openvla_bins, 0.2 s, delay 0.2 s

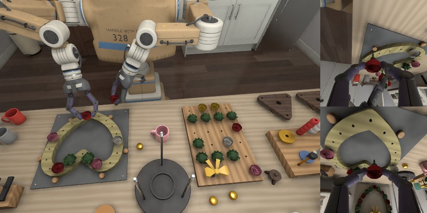R -296 35 656, 16 94 31, 97 -21 15, 30, tips 0 -22 145, 0 25 146. L -194 -33 708, -50 70 51, 43 71 -56, 30, tips 0 22 145, 0 -24 145. Base. Camera 655, -1 -62 -79

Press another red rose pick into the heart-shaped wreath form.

128 128 128 128 128 128 32 128 128 128 128 128 128 128 128 128 128 128 128 30 128 128 128 128 128 128 128 93 128
